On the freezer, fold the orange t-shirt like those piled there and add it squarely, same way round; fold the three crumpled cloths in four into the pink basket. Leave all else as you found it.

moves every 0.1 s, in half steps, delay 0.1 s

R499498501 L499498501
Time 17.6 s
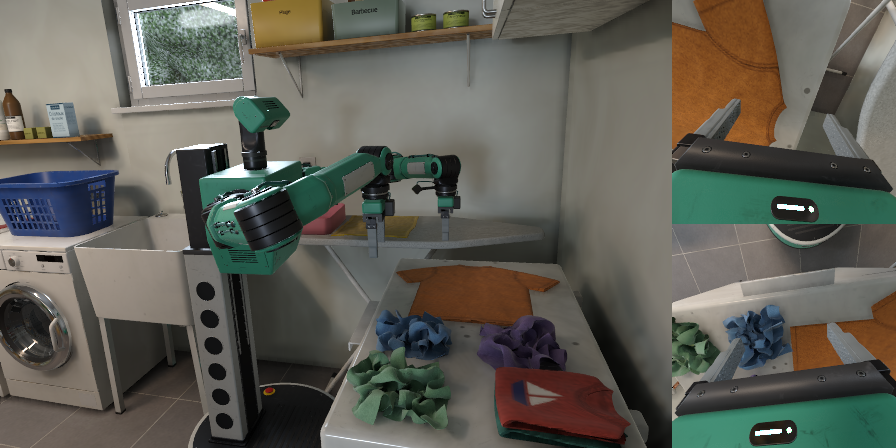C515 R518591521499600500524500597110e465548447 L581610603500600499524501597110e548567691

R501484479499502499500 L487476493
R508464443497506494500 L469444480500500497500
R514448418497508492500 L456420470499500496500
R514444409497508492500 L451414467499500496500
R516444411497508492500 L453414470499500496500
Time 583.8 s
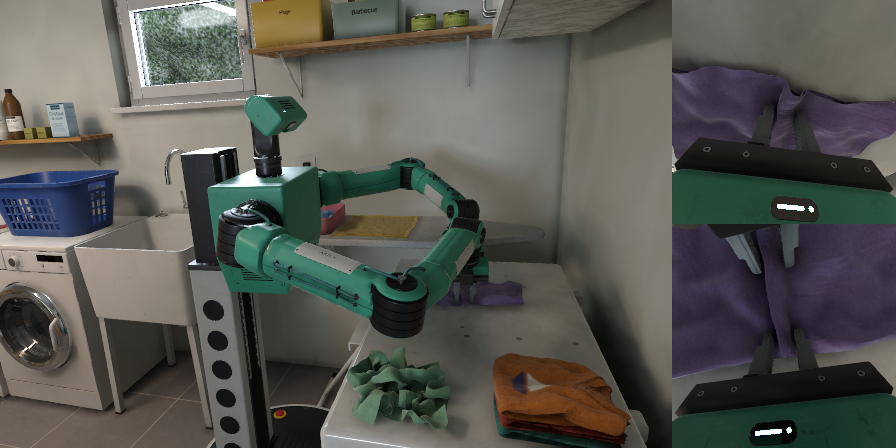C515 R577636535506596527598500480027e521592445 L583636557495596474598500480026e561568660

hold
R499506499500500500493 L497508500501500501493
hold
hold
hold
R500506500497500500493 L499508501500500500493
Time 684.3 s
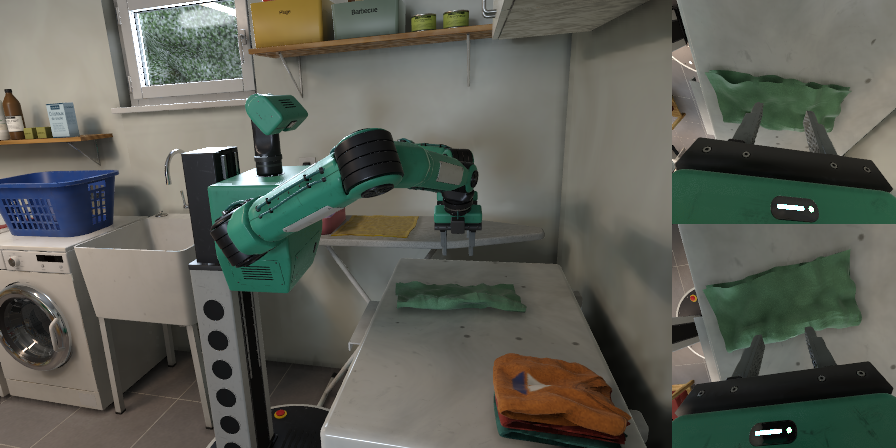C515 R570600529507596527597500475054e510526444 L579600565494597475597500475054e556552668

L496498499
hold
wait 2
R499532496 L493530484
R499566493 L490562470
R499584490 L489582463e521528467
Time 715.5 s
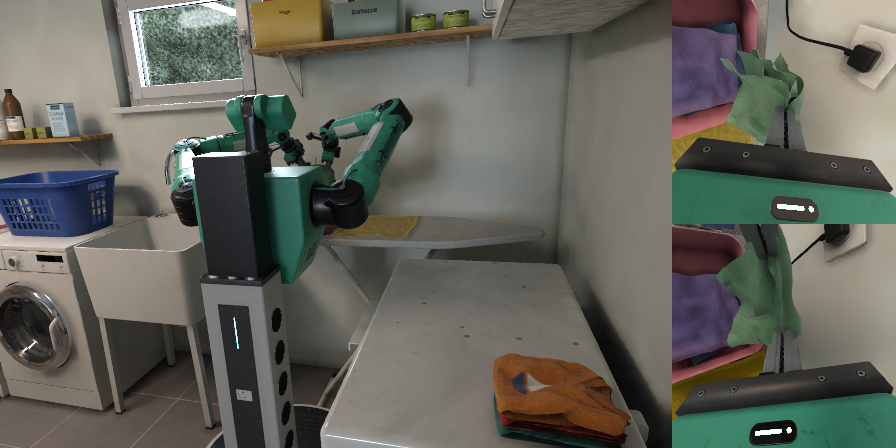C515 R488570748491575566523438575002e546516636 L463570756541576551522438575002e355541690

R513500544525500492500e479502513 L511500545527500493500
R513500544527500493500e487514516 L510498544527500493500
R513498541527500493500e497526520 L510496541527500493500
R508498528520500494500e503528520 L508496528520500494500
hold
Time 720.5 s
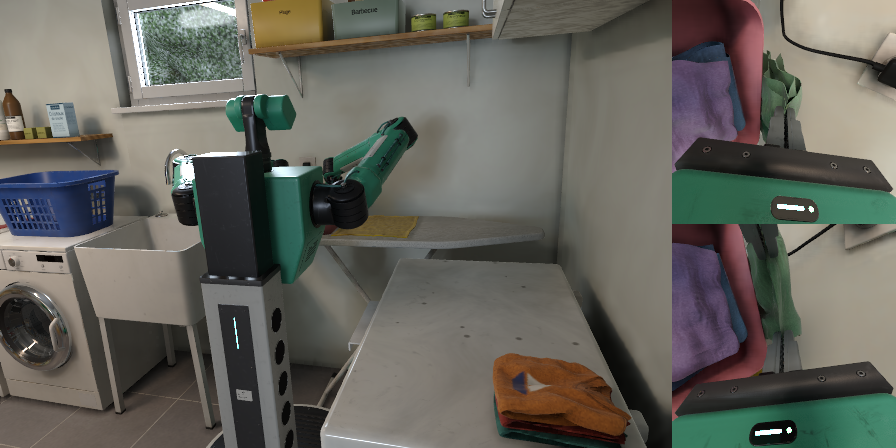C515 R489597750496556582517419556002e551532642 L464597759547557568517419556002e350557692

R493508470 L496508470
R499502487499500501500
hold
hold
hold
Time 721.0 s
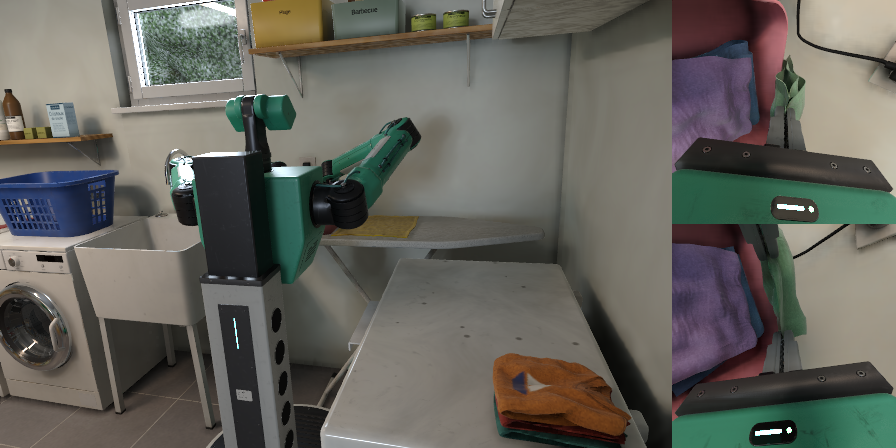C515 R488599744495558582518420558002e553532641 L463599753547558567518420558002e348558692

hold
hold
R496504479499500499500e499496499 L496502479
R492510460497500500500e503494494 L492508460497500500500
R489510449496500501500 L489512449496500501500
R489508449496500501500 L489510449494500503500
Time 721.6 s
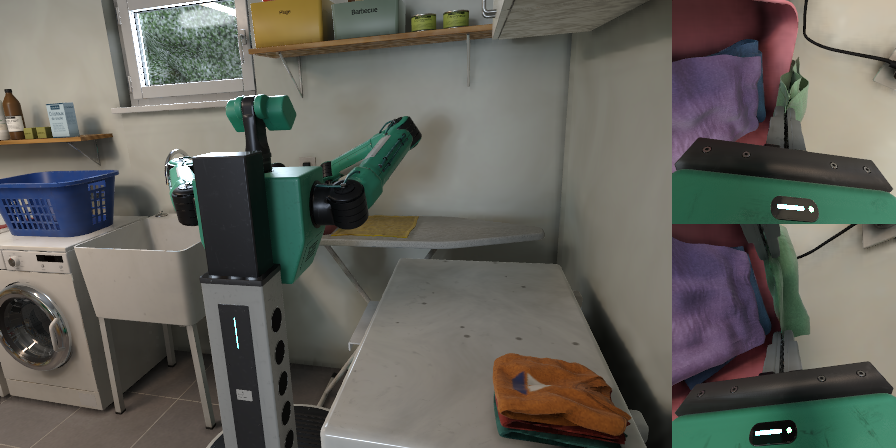C515 R487601739495559581518421559002e554531640 L462601748547559566518421559002e346558691

R489510452496500501500 L489512452
R490514453494500503500 L490514453496500501500e490498496
R490518456492500503500 L490518456493500501500
R490520459492500503500 L490520459492500503500
R492524460492500503500e500502500 L492524460490498504500
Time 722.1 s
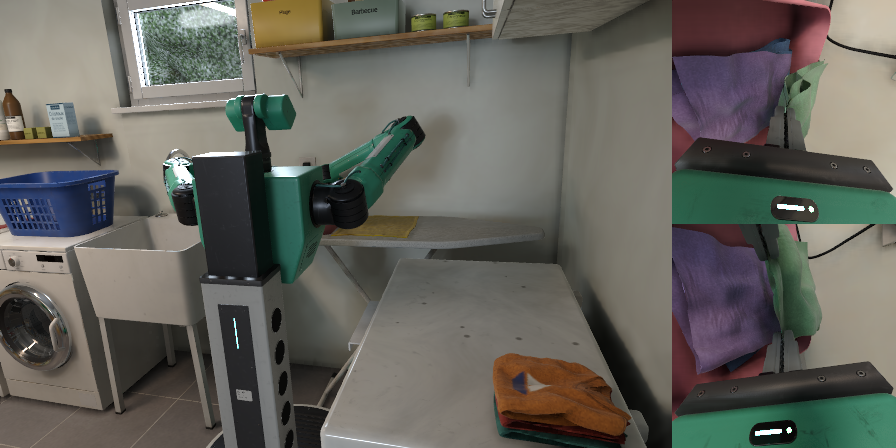C515 R484605727494563577520425563002e556531638 L459605736546563563519424563002e342558689

R492524460492500503500 L492524460492498503500
R492522460492500503500 L492524460492500503500
R492524460490500501500 L492524460490500501500
R493522465489500503500 L493522465489500503500
R493520467489500503500 L494520469490500504500
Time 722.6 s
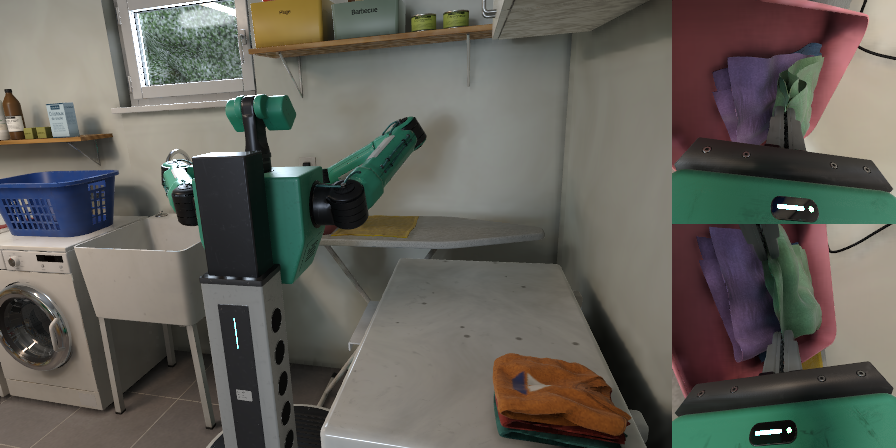C515 R481611718493569572521431569002e557532638 L456612726544569557520430569002e340560689

R493518470490500504500 L494518472490500504500
R493518470490500504500e499500501 L494518469489500503500
R493518470489500503500 L493518470489500503500
R494516472490498501500 L493516473490500504500
R496510482493500501500 L496510482
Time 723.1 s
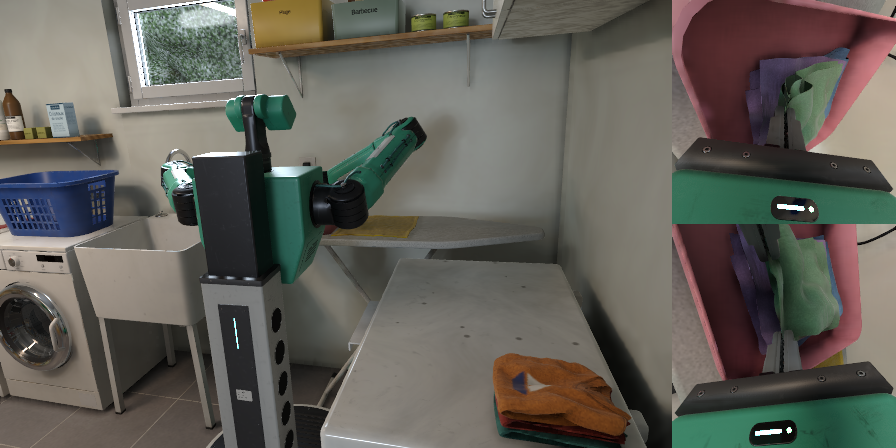C515 R479616711491576565523438575002e557532638 L455617719541576550522438575002e340561689

L500502492497500500500
R500498497
hold
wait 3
L501496496
hold
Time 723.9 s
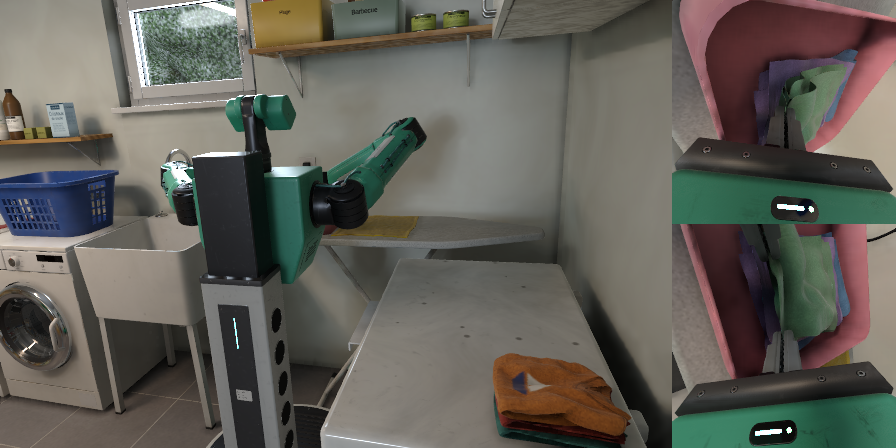C515 R479617709490577563524440576002e558532638 L454618718541577549523440576002e340561689

hold
hold
R500502494 L499502496
R499506493499500501500 L499506493499500501500
R500508492 L500508492
R500506492499500501505 L500506492499500501510
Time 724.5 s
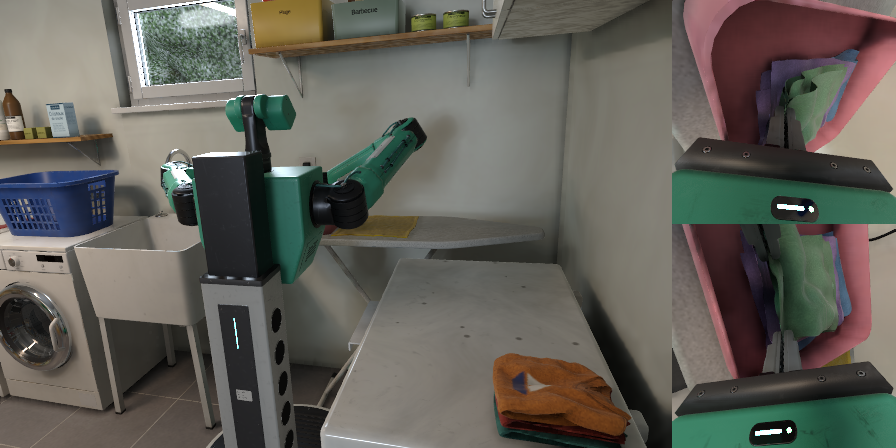C515 R479618709490577563524440577002e558533638 L454618717541577548523440577002e340561689

L500504494499500501505e504494501
R499500496500498500505
L501496499500500500504
R501498499500500500504 L500496497500500500507
hold
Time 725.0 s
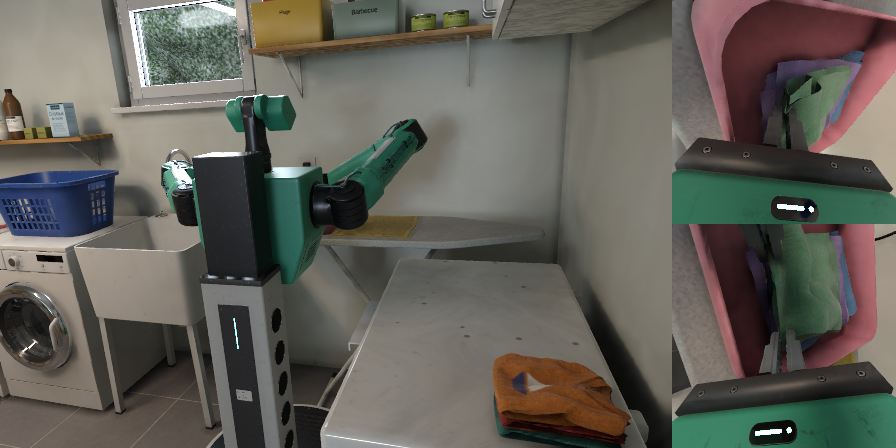C515 R479619708489577562523441577008e558533638 L454620716540578548523441577008e340561689

hold
R499492496 L500492494
R499486493497500500500 L499486493497500500500
R499484490 L500484492
R499482490497500500503 L499482493497500500503
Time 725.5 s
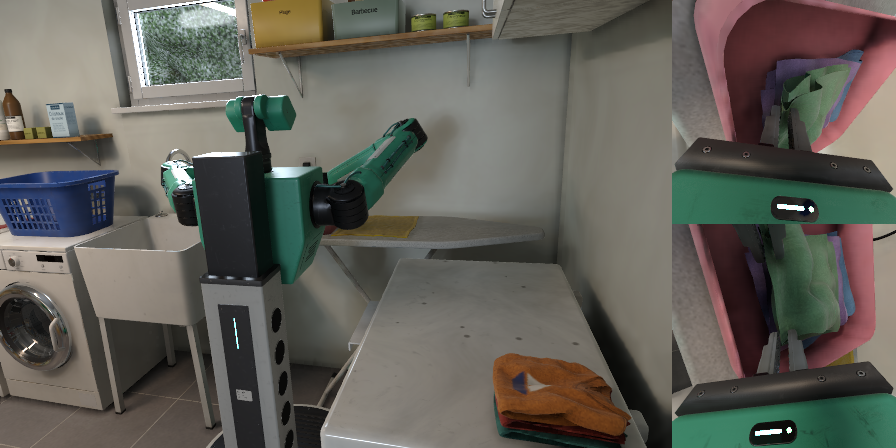C515 R479618707490578562524442578012e558532638 L454618716540579547523442578012e340560689

R499472493494500503500 L500472494494500503500
R500458497492500503500e499470484 L499458496492500503500
R501452499490500504500e497466483 L501452496489500503500
R500452497490500504500 L501452496489500503500
R500452497489500503500 L501454496490500504500
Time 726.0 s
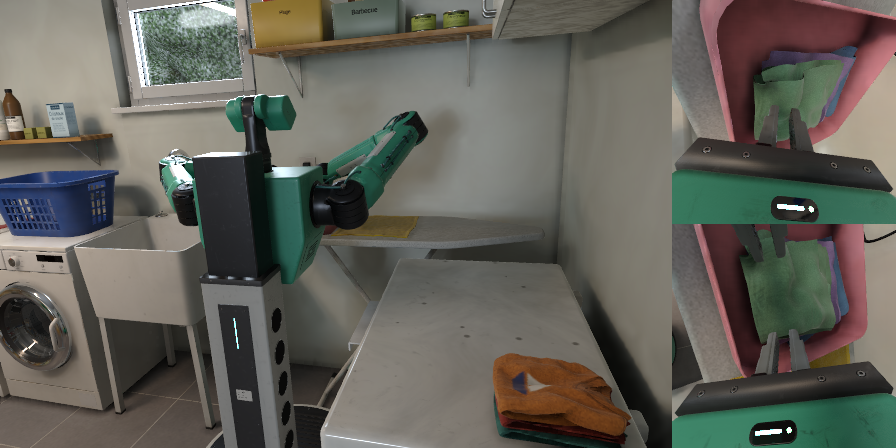C515 R478610706488581557525447581015e558526634 L454610715539582542524447581015e339555688

R503452500489500503512 L501454499489500503511
R506448506484500504500 L500448508484500504500
R510446513480500506513 L499444516480500506511
R511444517479500507500 L500442520479500507500
R513444518477500506509 L499444521476500507509
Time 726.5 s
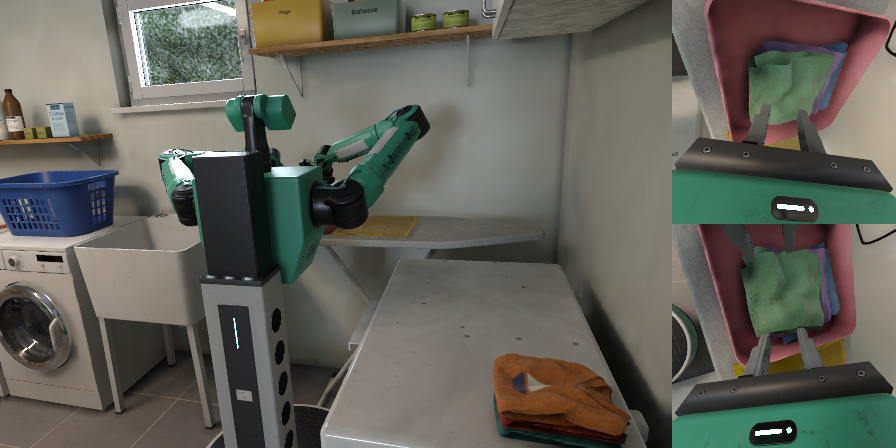C515 R479597708485588546527459587036e559522631 L454598717536588531526459587036e341549687

R511442517476500507500 L499442521476500507500e528476506
R510442516476500507510 L499442521477500506510e531476506
R510442516479500507500 L499440521479498507500
R510446516480500506500 L499444518479500507500
R507466510487500504500 L499464510487500504500
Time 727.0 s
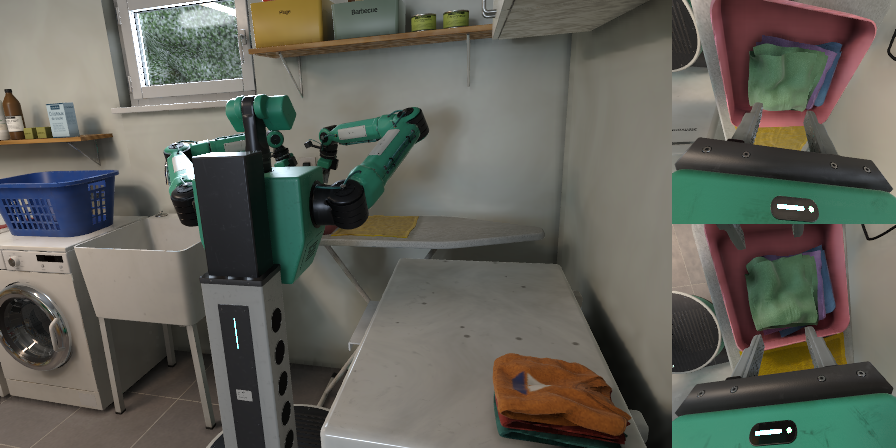C515 R482582713479594527528480594055e559524632 L453583723530595512528480594055e348543688

hold
hold
R499496496
L500498497500500500500
hold
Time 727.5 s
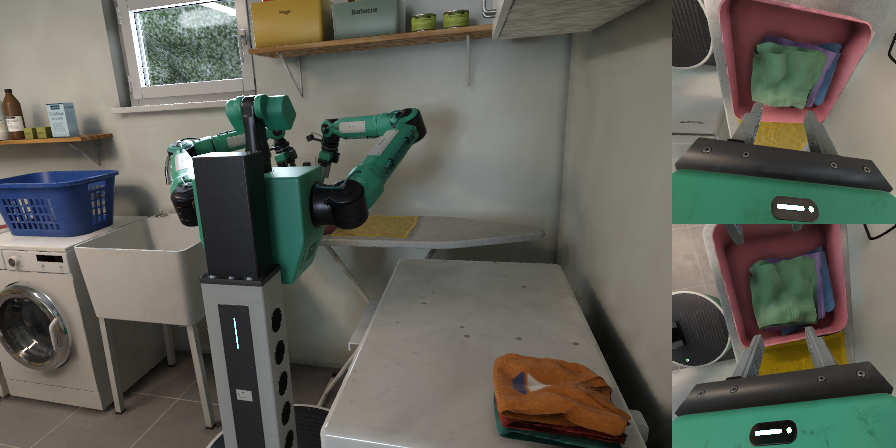C515 R483578714477595521529486595055e557524634 L453578724528596506528486595055e351542689

R501494484497500500509 L496494484499500501509
R503486455496500501500 L484486459496500501500
R503478429496500501517e524482467 L473476439496500501518e472490486
R503474421496500501500e525480463 L470474431496500501500e467486482
R503474424493500501509e524484465 L472476432493500501509
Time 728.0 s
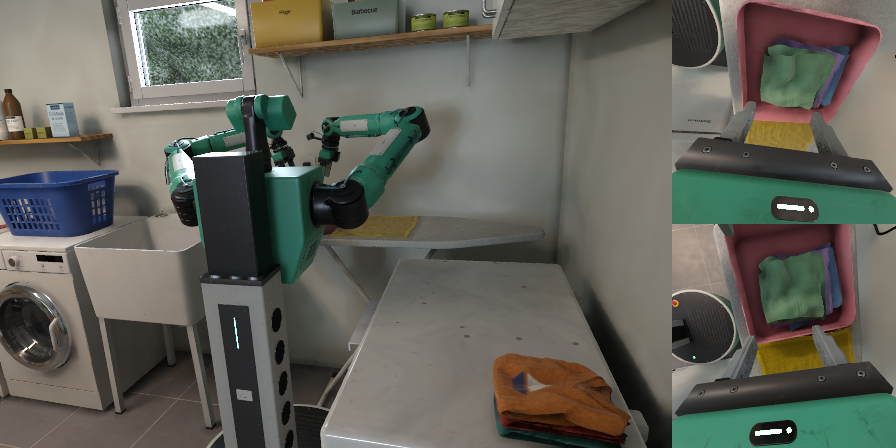C515 R483576707476595519529488595073e561522630 L450576718528596504528488595073e347541687

R503476426493500501500 L473478436493500501500
R504478428493500501509 L472478438493500501509
R503476426493500501500 L472476435493500501500
R503476424493500501510 L472474432494500503510
R500476424494500503500e521490465 L472476432494500503500e476488482
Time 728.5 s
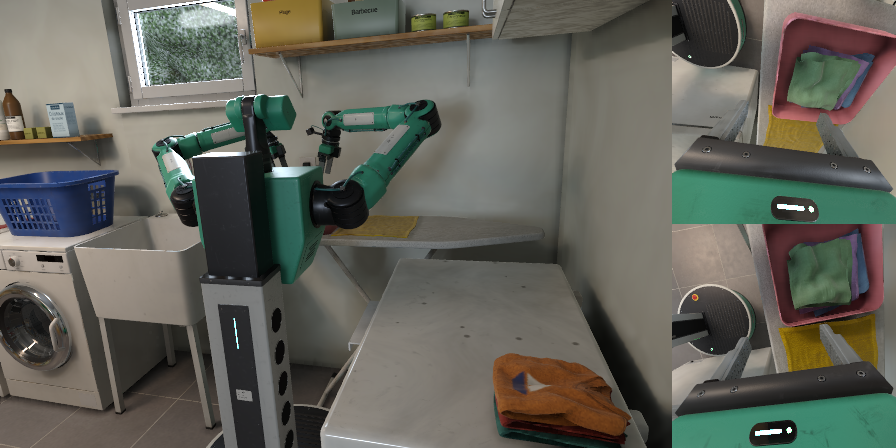C515 R484570688475596514529494595091e567518619 L442571701527596499528494596091e339538683

R503476424493500501509e520490463 L470476434493500501509e475488480
R503476424493500501500e520492463 L472476435493500501500e476490482
R501482442494500503500e516496473 L477482449494500503500
R501490470 L490490473
L499498493
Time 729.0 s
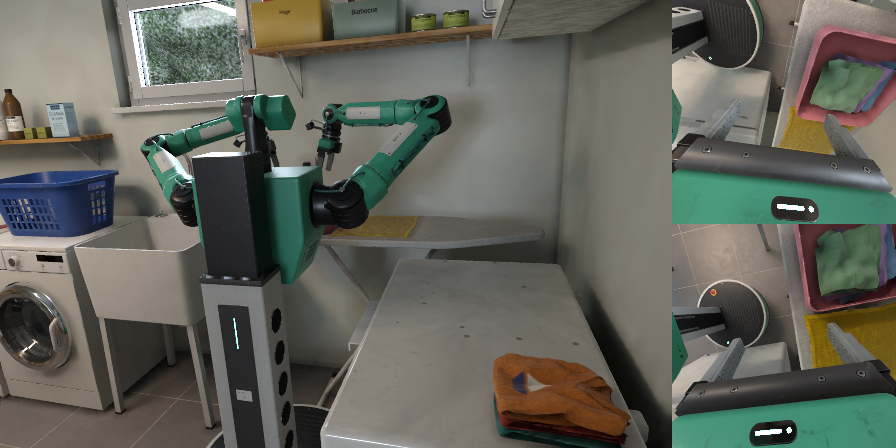C515 R484564669473596509530499596110e573516609 L435565685525597494528499596110e332536678

hold
hold
hold
hold
R499498496 L499496496
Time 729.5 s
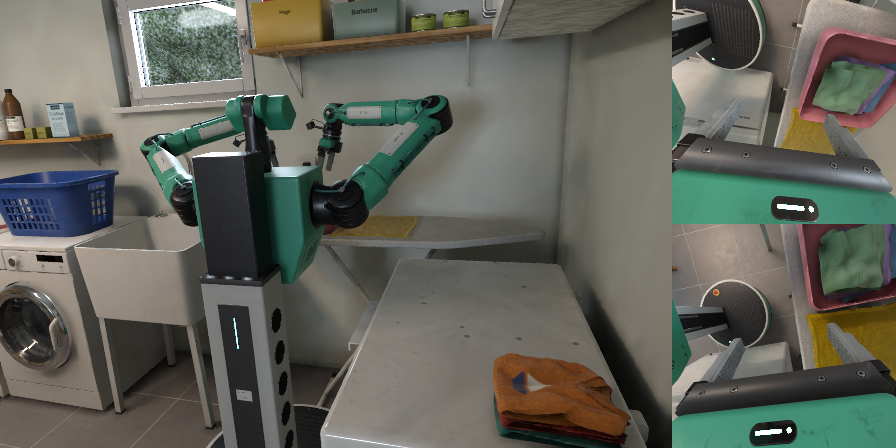C515 R484564669473596508529500596110e573516609 L435565684524597493528500596110e332535677

hold
L500498497
hold
hold
hold
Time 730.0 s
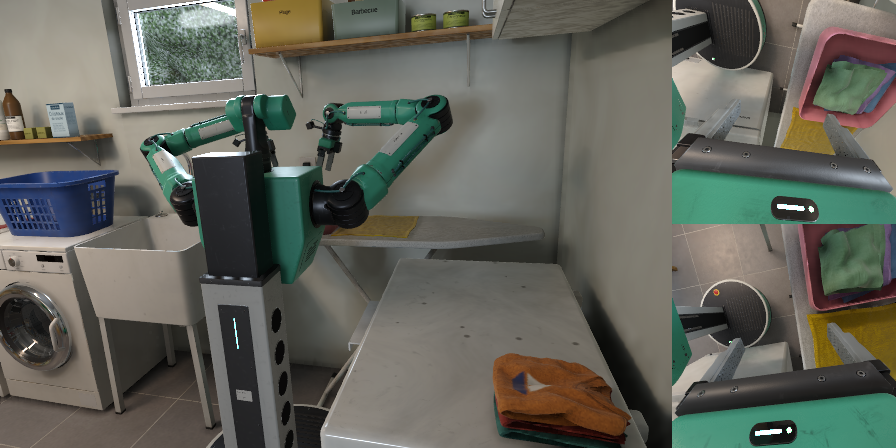C515 R484564668473596508529500596110e573516609 L435565684524597493528500596110e332535677

hold
hold
hold
hold
hold
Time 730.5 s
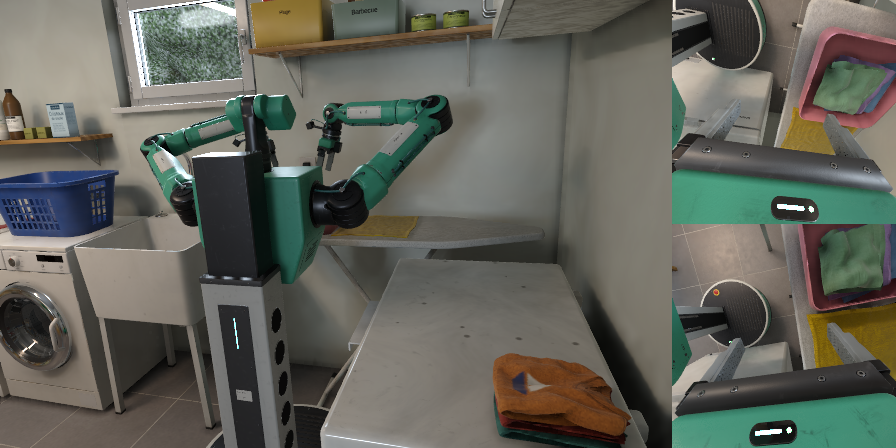C515 R484564668473596508529500596110e573516609 L435565684524597493528500596110e332535677

done
